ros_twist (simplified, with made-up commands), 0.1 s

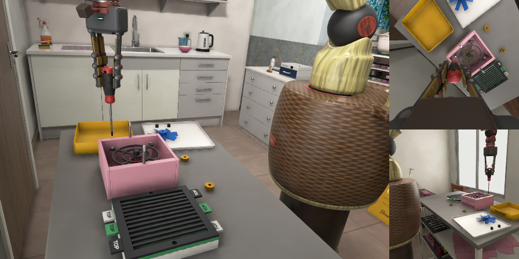R 711 115 268, 0 1 -100, -95 31 0, 29. Camera 510 848 434, -4 -93 -37, -100 2 7

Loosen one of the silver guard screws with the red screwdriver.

twist: {linear: {x: -0.011, y: 0.031, z: -0.001}, angular: {x: -0.02, y: 0.05, z: -2.04}}
gripper: {position: 0.021}
